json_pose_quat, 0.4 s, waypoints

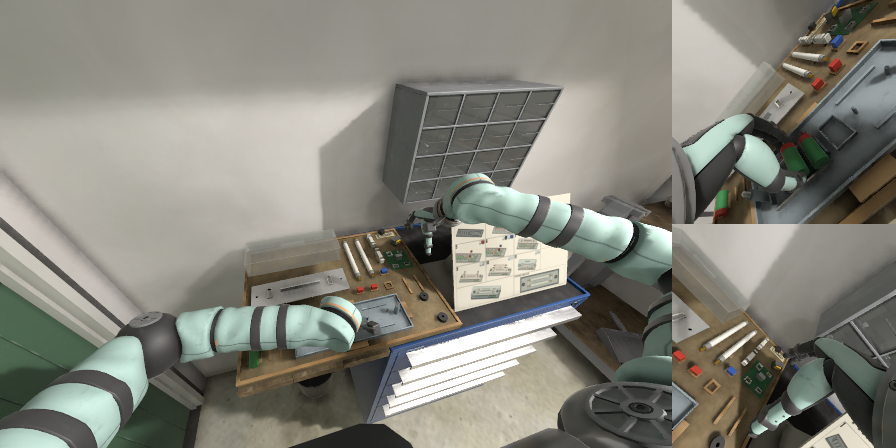R 449 -337 1187, 0 0 -100, 100 0 0, 81, tips 13 -10 103, 20 89 104, 5 90 105. L 367 -85 1026, 0 0 -100, -100 0 0, 37, tips 13 -13 104, 20 -63 105, 6 -63 105. Base. Head -14 38. Camera 78 -24 1580, 76 -19 -62, -24 -97 0
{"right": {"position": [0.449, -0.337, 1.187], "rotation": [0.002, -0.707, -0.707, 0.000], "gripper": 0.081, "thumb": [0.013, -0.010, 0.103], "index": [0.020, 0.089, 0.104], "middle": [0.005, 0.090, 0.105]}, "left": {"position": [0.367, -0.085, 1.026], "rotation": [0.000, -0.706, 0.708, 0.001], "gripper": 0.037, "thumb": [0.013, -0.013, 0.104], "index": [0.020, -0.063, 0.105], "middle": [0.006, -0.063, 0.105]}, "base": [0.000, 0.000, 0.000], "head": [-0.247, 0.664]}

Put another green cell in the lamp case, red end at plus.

{"right": {"position": [0.449, -0.337, 1.188]}, "left": {"position": [0.368, -0.084, 1.020], "rotation": [0.003, -0.703, 0.711, -0.002], "gripper": 0.022, "thumb": [0.014, -0.028, 0.102], "index": [0.019, -0.055, 0.104], "middle": [0.005, -0.055, 0.103]}}
